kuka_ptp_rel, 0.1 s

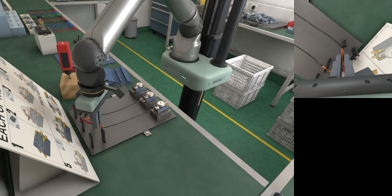R joints -16 50 8 74 -7 56 73, 637 223 87, 0 0 -100, 74 67 0, 5. Torso joints 464. Base. Camera 772 632 503, -50 -63 -60, -82 57 8

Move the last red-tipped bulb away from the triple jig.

PTP_REL {A1 0.18, A2 0.04, A3 0.38, A4 -0.01, A5 -0.35, A6 0.05, A7 -1.49}
GRIP(5.1)
